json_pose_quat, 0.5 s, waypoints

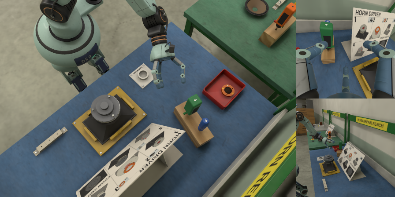R 531 72 1064, 77 -48 -42, -61 -75 -25, 100, tips 0 -58 146, 50 29 146, -50 29 146. Base. Camera 769 -290 1909, -27 29 -92, 71 70 1
{"arm": {"position": [0.531, 0.072, 1.064], "rotation": [0.075, 0.769, -0.342, 0.535], "gripper": 0.100, "thumb": [0.000, -0.058, 0.146], "index": [0.050, 0.029, 0.146], "middle": [-0.050, 0.029, 0.146]}, "base": [0.000, 0.000, 0.000]}

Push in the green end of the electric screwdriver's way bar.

{"arm": {"position": [0.574, 0.091, 1.013], "rotation": [0.037, 0.802, -0.166, 0.573], "index": [0.051, 0.029, 0.146]}, "base": [0.001, 0.000, 0.000]}
